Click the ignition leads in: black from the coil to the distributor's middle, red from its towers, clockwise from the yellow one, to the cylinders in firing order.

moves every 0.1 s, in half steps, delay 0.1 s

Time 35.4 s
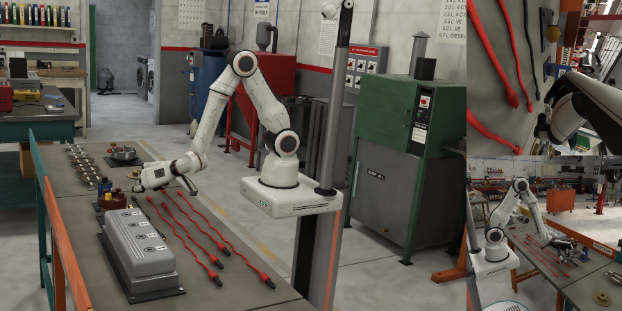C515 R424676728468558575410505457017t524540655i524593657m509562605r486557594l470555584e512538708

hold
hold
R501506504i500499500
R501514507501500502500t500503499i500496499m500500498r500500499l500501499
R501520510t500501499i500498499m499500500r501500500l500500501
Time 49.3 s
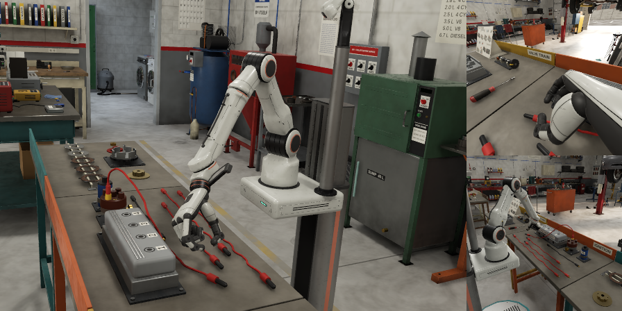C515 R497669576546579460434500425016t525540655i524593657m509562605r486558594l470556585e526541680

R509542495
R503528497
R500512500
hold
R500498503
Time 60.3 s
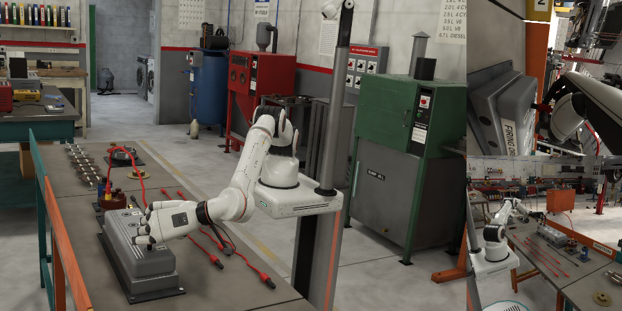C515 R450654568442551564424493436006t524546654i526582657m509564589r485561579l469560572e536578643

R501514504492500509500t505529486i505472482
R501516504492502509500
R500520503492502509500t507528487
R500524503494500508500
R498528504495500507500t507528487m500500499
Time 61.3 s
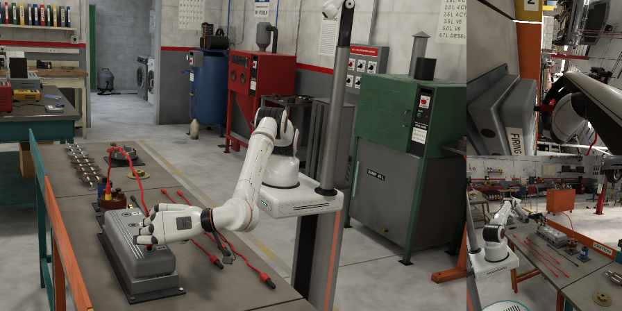C515 R450656567436550559425478438004t516548653i526582656m509564589r485561579l469560572e537580642

R495542504
R497542505
R497544505
hold
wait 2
R495546504
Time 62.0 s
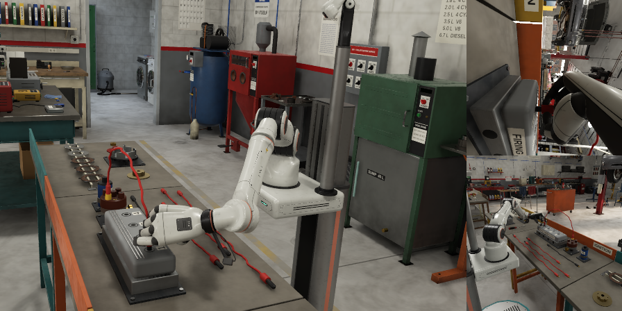C515 R450657567436550558425478438003t514548652i526581656m509564589r485561579l469560572e537580642

R495548504
R497550505
R495552507
hold
R494552505
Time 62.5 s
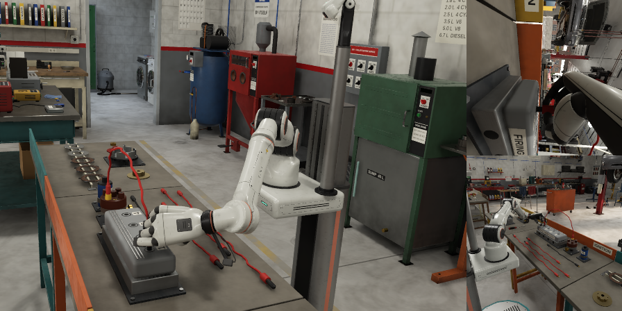C515 R450658567436550558425477438003t512549651i526581656m509564589r485561579l469560572e537581642

R494552505
R495552507
R495554507
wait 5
R495554507
hold
hold
R495554507
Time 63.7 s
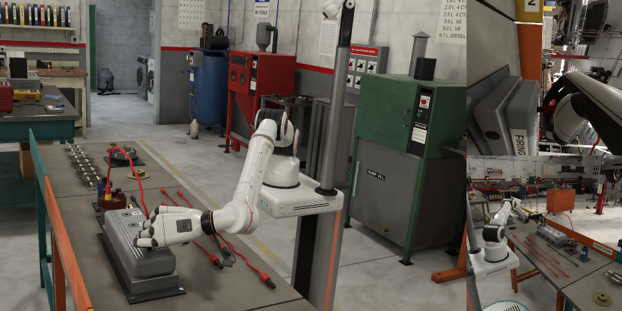C515 R450658567436551558425477438002t510549650i526580655m509564589r485561579l469560572e537581641

hold
hold
hold
R495556507
hold
hold
hold
R495554507
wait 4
R495556507
hold
R495554507
hold
hold
hold
R497534505506500498500
R498516504503500500500
R500504503
R500496503501500502500
R500496503
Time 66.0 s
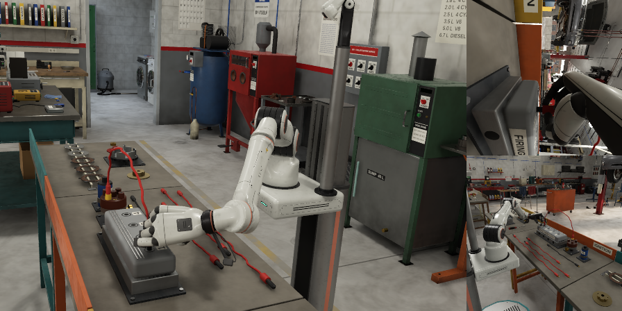C515 R450658567436551557425477438003t512548652i527580656m509564589r485561579l469560572e537579642

R500496503
hold
hold
Rt514525490i504476485m500500502r500500501l501499501
Rt511513496i501490493m500498507r501497504l501499502
Rt512498501i499506498m500499508r500499507l501498506
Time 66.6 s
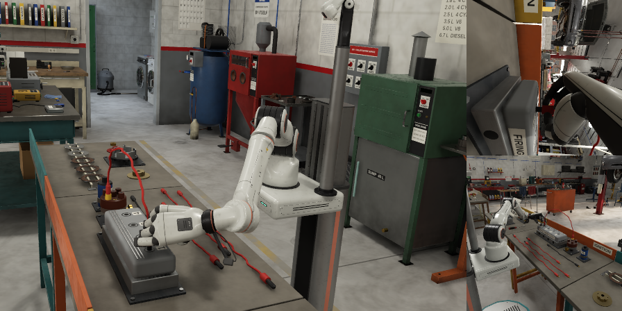C515 R450657567436551558426477437003t513548652i526581657m509563591r486560581l469559573e538579642

Rt511493502i498512500m500498512r500498508l501498507
Rt512493502i498513500m500499510
R498502501500502500500t507494501r500500503l500499502
Ri499502500m500501503r500500503l500500502
Rt499500500i500499500m499501502r500500503l500500502
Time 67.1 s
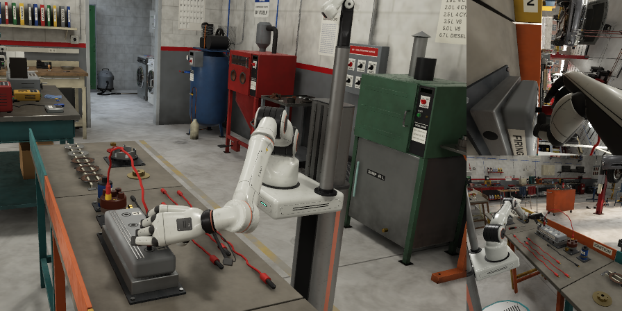C515 R450657567436551558425477438018t527539655i524594656m509561604r486558589l469556580e537579642

R501498504m499501502r500500503l500500502
R501496504500500497500i500499500r500500502l500500502
R500494506502500490500t499501500r500499502
R498488507504498483500m500500502l501499502
R496484508506498479500
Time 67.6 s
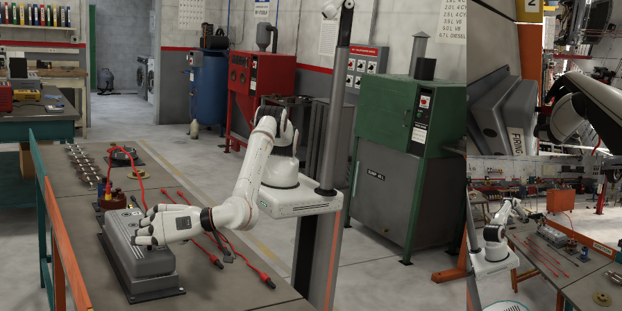C515 R450656567439553559424483437016t525540654i524594656m508562606r486557593l469556584e537577643

R498482510508500478500i500499500m500500501
R500486506506500482500
Rm500501500
hold
Rm500500499r500500501
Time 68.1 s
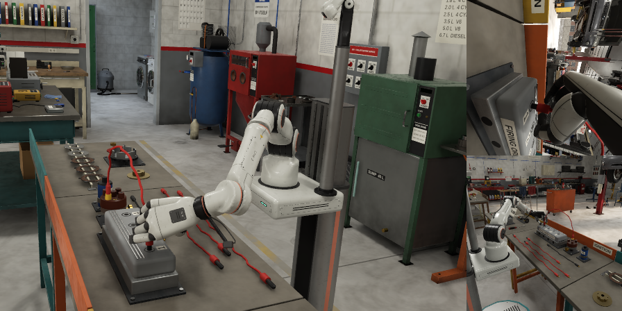C515 R450654568446557561423495436016t525540654i524593656m509562606r486557594l470555585e535575645

hold
Rt500504500i501495500
hold
Rt500504500i500495500
Ri500495500
Rt500497500i500495500
Ri501495500
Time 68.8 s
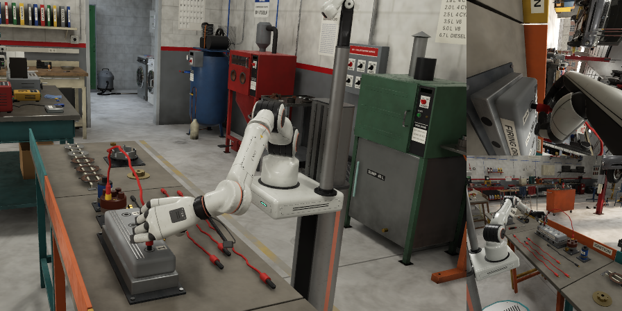C515 R450654568446558561423495436009t525544655i525587657m509561605r486557594l470555585e535575645

Ri501495500
Rt500501500i500499500
R501498504t501513496i502490495m500500498r500500498l500500498
Rt503524490i504480488m500500496r500500496l501500496
Rt503530486i505473483m500500495r500500496l501501496
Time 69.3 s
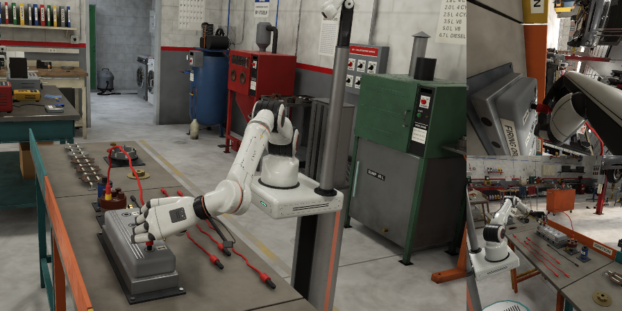C515 R450654568446558561423495436006t525545654i527583656m509562604r486557593l470555583e535575645

Rm500500495r500500496l501501496
Rt502528486m500500496r500500496l501501496
Rm500500496r500500496
Rm500500496r500501496l500501497
Rt504528486i505473483m500500496r500501496l500501497
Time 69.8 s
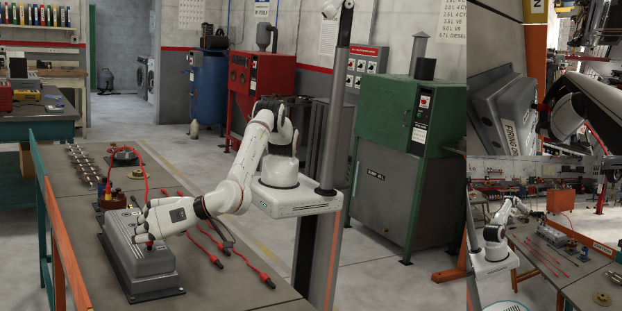C515 R450654568446558561423495436004t524547654i527582656m509562596r486557586l470557577e535575645

Rm501500496r500501496l500501497
Rm501500496r499501496l500501497
hold
Rm500502498r499502498l500501498
hold
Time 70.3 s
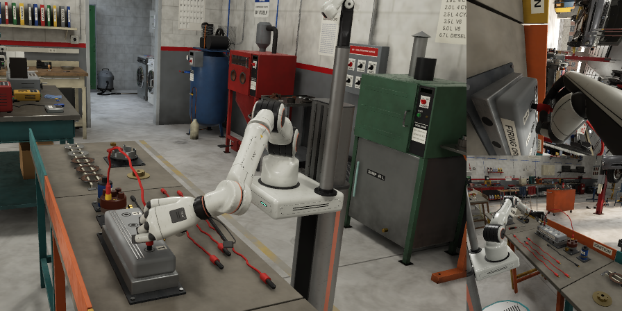C515 R450654568446558561423495436004t523547654i526582656m510562591r486558581l469559573e535575645

hold
Rm500501499r500502499
hold
hold
R501498504498500501500
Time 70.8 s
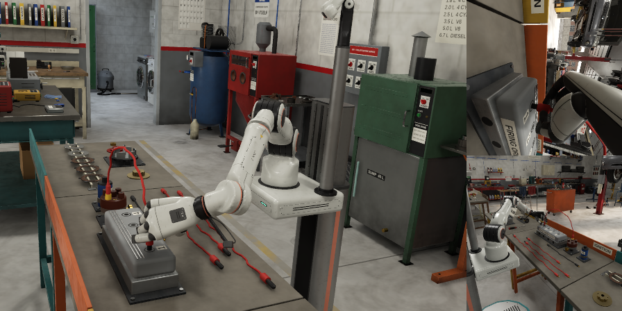C515 R450654568446558561423495436005t523547654i526582656m510564589r486561580l469559572e535575645

R502504506495500504500
R502510506495500507500
R504516507495500507500
R504520507495500507500
R503524510495500507500
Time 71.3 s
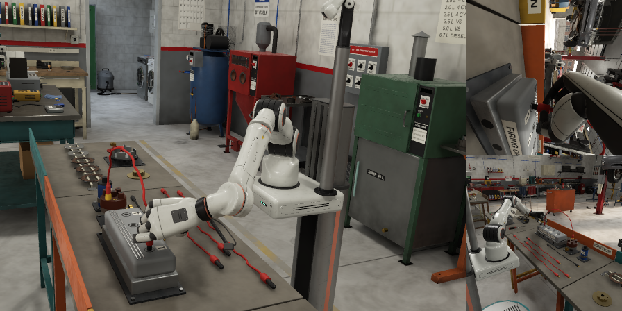C515 R450655568443558558424489437005t522548653i526583656m510564589r486561579l469559572e536573645

R502530509497500505500
R502534509
R499538508
R499542508
R499534508
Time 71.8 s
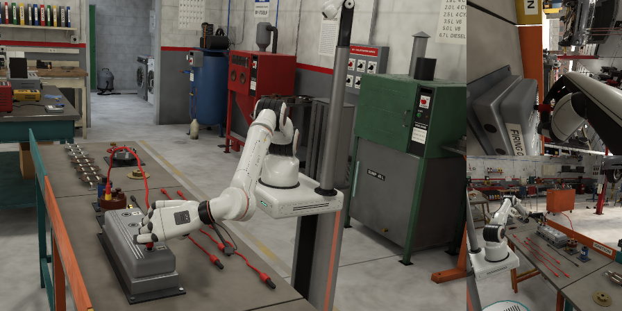C515 R450658568441558557424484437005t520548653i526583656m510564589r486561580l469559572e536575644

R499528508
R499528508
hold
R499528508
hold
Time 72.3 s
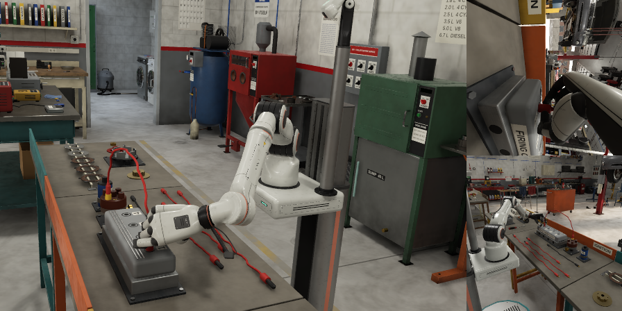C515 R450659568441558557424484437005t520548653i526583656m510564589r486561580l469559572e536576644

hold
hold
hold
R500502503500500500500
hold
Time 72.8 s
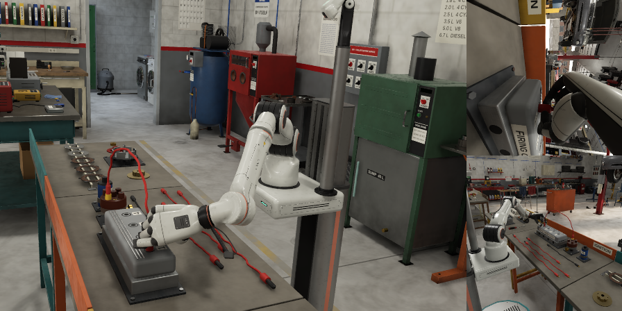C515 R450659568441558556424484437005t520548653i526583656m510564589r486561580l469559572e536575644

R501500504
R503494503
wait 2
R501494502
hold
R501496502t506525488i505476485m500499501r500500501l500500501
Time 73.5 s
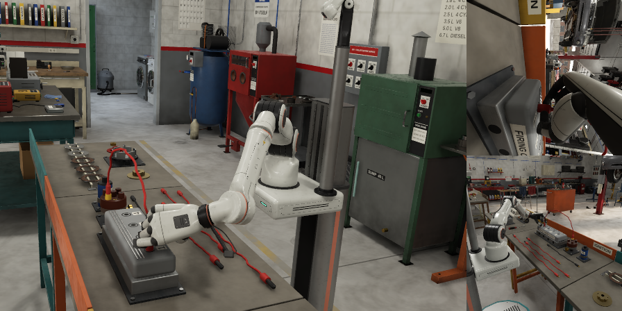C515 R450659568441558557424485437005t521547654i526582656m510564589r486561580l469559572e536575644

R501498502t505513494i503489493m500498507r500497504l501500504
R501498502500500500500t503498500i499505499m499498514r500499507l501497510
Rt503493501i498510500m499500511r500498508l501498506
R504488499t503492501i498511500m499500509r500499506l500499503
R510466494t502493501i498508500m500500503r500499505l500500502
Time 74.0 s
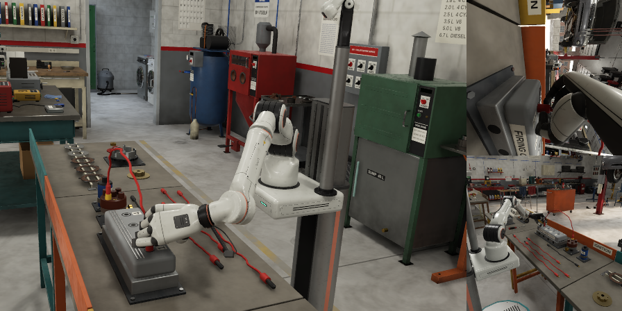C515 R451658567441558557424485437014t524542654i525592656m509562603r486558588l469557580e537575644

R523442493t500498500i499502500m500500502r500500505
R543424495499498498500i500499500m500500501l500500502
R562418511500496497500r500499502l501500502
R576420538503494497500r500499501
R568434568503496497500
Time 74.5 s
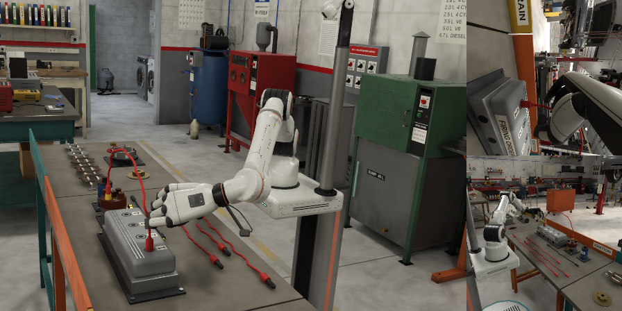C515 R463639569440558555426486434017t524540654i524594656m509562605r486557594l470557583e544560652

R549448595503500495500l500499501
R519466612505504493500l500499501
R494478620508510494500
R474488621508514494500
R460494620508514494500
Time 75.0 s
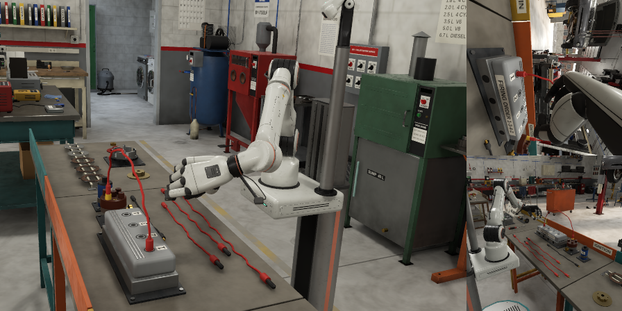C515 R467630598443559558424491435017t524540654i524594656m509562605r486557594l469556584e547540673

R453498618508514494500
R450502618507516496500
R449502616507516496500
R448502615507516496500
R445502615506514498500
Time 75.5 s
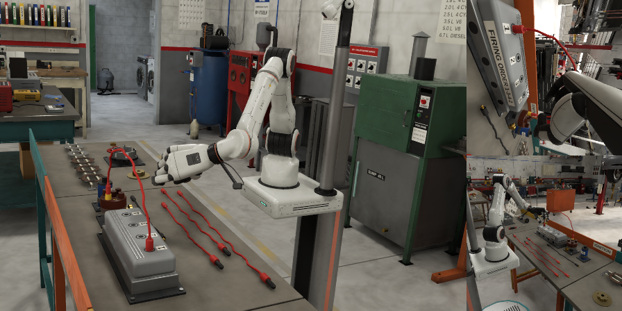C515 R454630629454557568416497445017t524540654i524594656m509562605r486557594l469556584e543533686

R445504615504514499500
R444502616504514499500
R442500614506514498500
R441500610504512499500
R441500610504510499500
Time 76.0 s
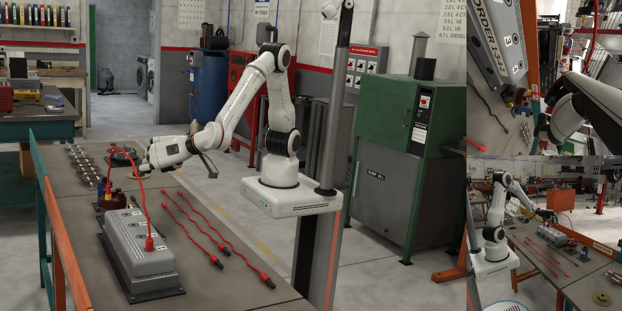C515 R439631659464556575410501456017t524540654i524594656m509562605r486557594l469556584e540529697

R438498613506510500500
R437498611504510502500
R436500610503512500500
R434498611504512499500
R433498607504510502500
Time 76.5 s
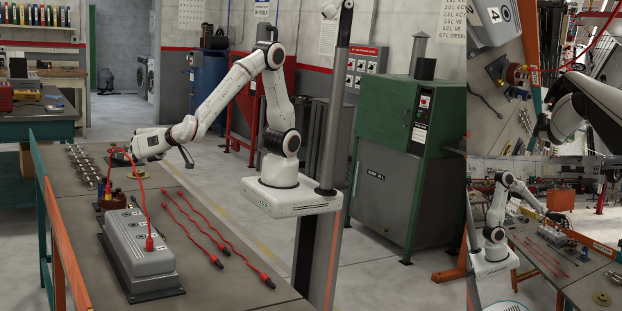C515 R422631689473553580406504466017t524540654i524594656m509562605r486557594l469556584e534529703

R433498607504510502500
R433498607503510500500
R434500605503508500500
R441500597501508502500
R449500588501506502500
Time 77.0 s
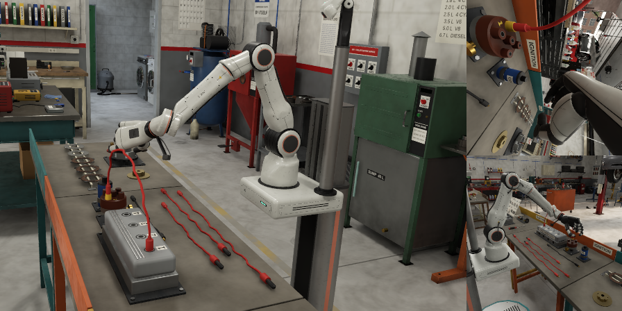C515 R404631716482552584403505475017t524540654i524594656m509562605r486557594l469556584e525531708

R458500577501506502500
R468500564501504502500
R476498549501502502500
R486498536
R492498522501500502500
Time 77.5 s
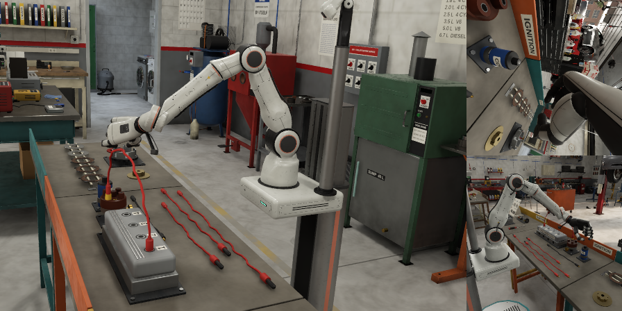C515 R396631732485551585402506479017t524540654i524594656m509562605r486557594l469556584e519533711

R498498510
hold
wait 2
B499504500
B497515500
B495531500
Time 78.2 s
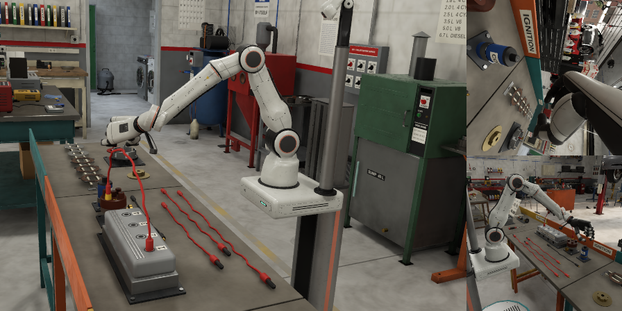C515 R396631732485551585402506479017t524540654i524594656m509562605r486557594l469556584e521533709

R506496495 B493544500
B491551500
B491551500
B492546500
B494534501
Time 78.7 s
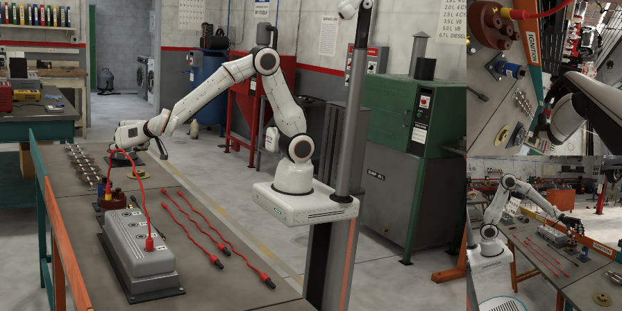C515 R411631711485551585402505479017t524540654i524594656m509562605r486557594l469556584e536533688

B497519501
hold
hold
hold
hold
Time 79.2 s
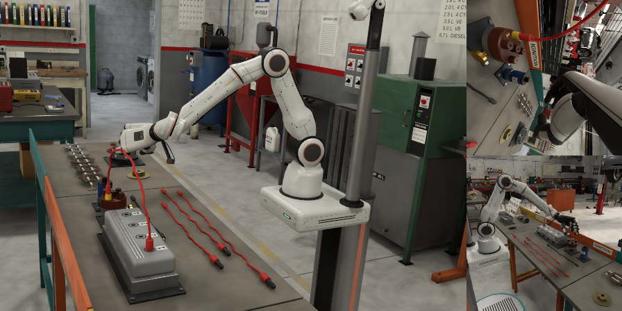C515 R414631706485551585402506479017t524540654i524594656m509562605r486557594l469556584e538533684

hold
hold
hold
R510508518
R520520533500496503500
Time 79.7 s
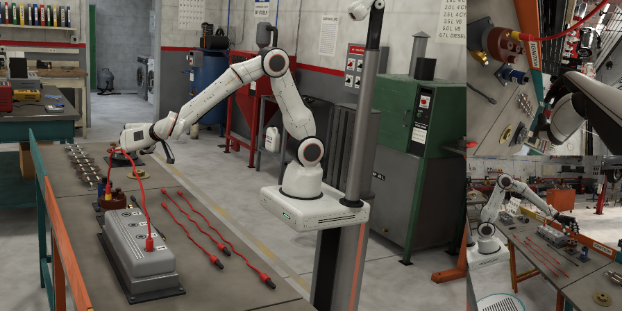C515 R414631705485551585402505479017t524540654i524594656m509562605r486557594l469556584e539533684

R536532548500494503500
R551540557500492503500
R564546566498490501500
R571550571497490500500
R576550572497492500500
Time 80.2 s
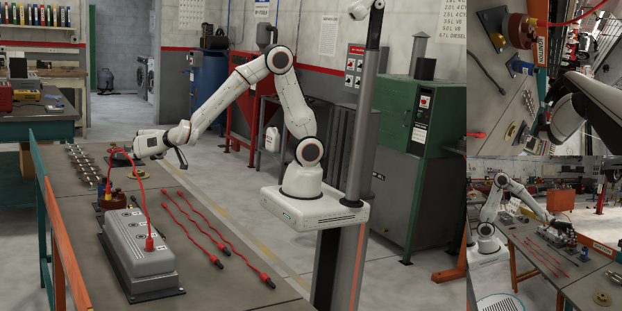C515 R426641720477551583404503472017t524540654i524594656m509562605r486557594l469556584e545530691

R578548570499492498500
R577548569499492498500
R574550569497492497500
R568554565496492495500
R560556562496492495500
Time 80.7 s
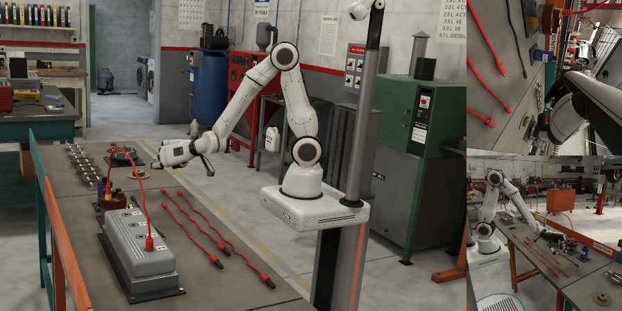C515 R446655739471553579407504464017t524540654i524594656m509562605r486557594l469556584e550528698

R545560551496492495500
R531558537496494495500
R515554524
R504548515
R499538508
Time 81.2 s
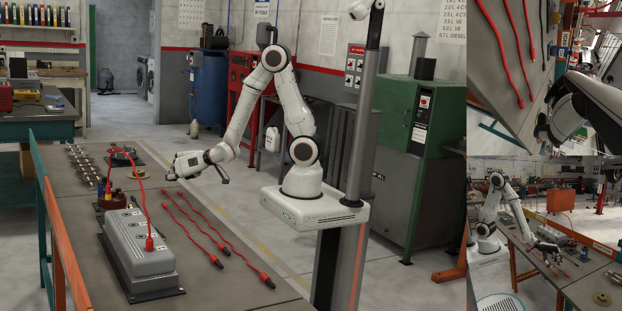C515 R455671750468557576409505458017t524540654i524594656m509562605r486557594l469556584e539533707

R498524504
R498512501
hold
hold
hold
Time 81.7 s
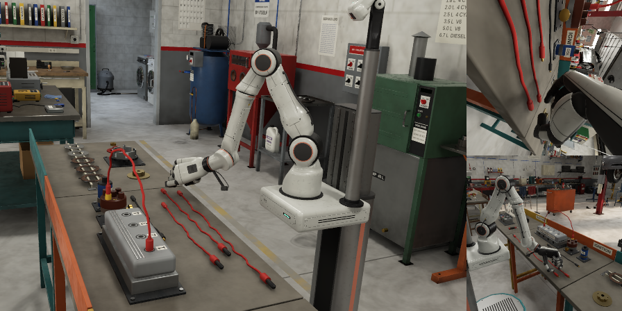C515 R454676751469557576409505459017t524540654i524594656m509562605r486557594l469556584e535536708

hold
hold
R500498497
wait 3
R501506502t500499500i500501500
R500514503499498498500
R500520503
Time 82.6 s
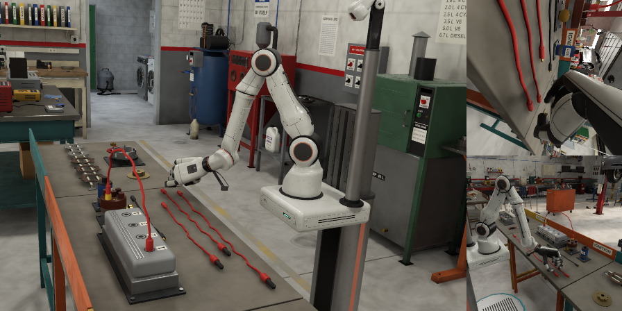C515 R454677751469557576409505459018t524539654i524594656m509562605r486557594l469556584e534536709

R500522503
R500526506
R498530507
R498528507
R498520504
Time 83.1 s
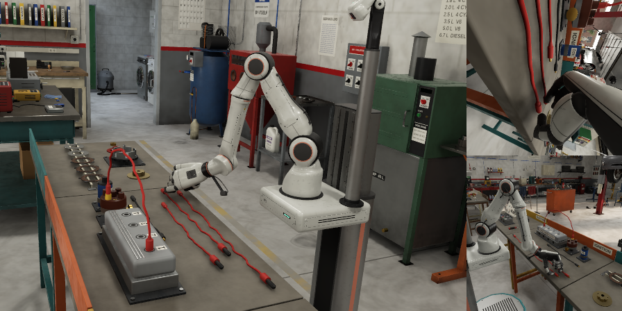C515 R453685752469558576409506458018t524539654i524595656m509562605r486557594l469556584e526542712

R501510502
hold
hold
hold
Rt500505500i500495500
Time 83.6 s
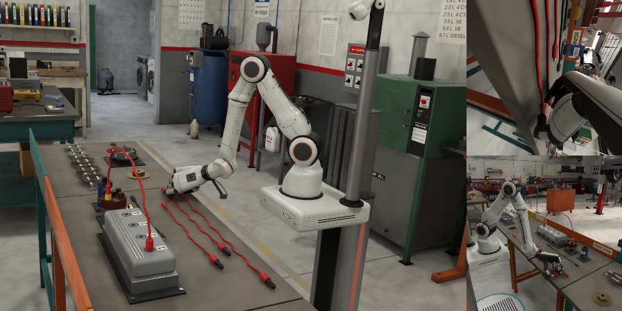C515 R453686752468558575410505458018t524539654i524595656m509562605r486557594l469556584e525543713

hold
hold
Rt500502500i501495500
Ri501495500
Rt500501500i501495500
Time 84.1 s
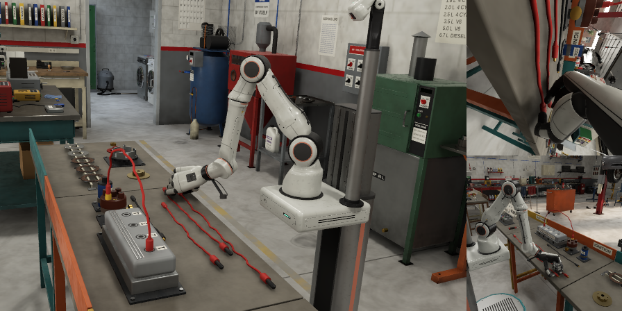C515 R453686752468558575410505458011t525544654i524591657m509562605r486557594l469556584e525543713

Rt500502500i501494500
Rt500503500
Rt500503500i501494499
Rt500503500i501494499
Rt500503500i501494499
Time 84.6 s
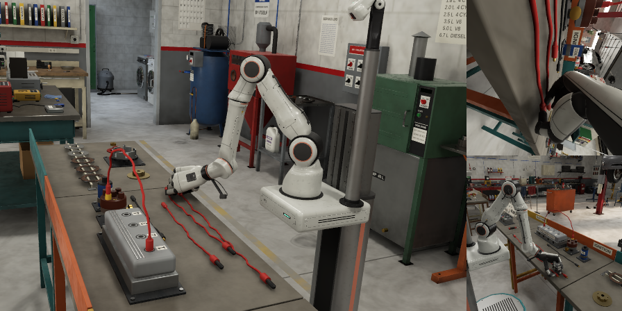C515 R453686752468558575409505458005t524547654i525585657m509562605r486557594l469556584e525543713

Rt500498500i501494500
Ri501494500
Rt500503499i500496498
Rt501511497i502491495m500500497r500501496l501500497
Rt502516494i503487492m500500495r500500496l501501496
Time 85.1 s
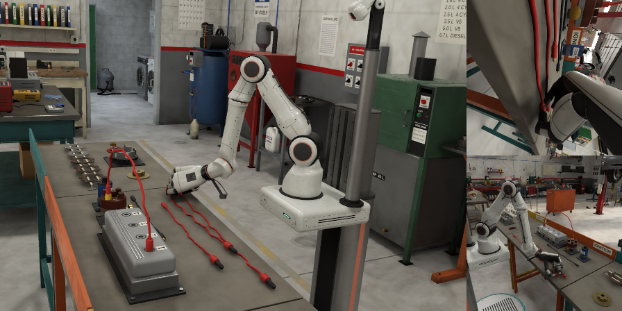C515 R453686752468558575409505458003t524548654i526581657m509562605r486557594l470556584e525543713

Rt502515493i503486492r500500496
Rt502515493m500500495r500500496l501501496
Rm500500496r500500496
Ri503485492m500500496r500501496l500501497
Rm500500496r500501496l500501497
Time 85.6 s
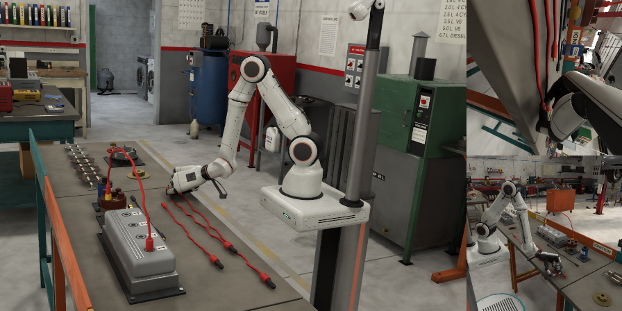C515 R453686752468558575409505458000t524550654i526581657m509562597r486557587l470557578e525543713

R504492499m500500496r499501496l500501497
R505472496m500500496r499501496l500501497
R504446489493500501500m500501496r499501497l500501497
R499422480478502505500
R501416473462504508500m500502498r500502498
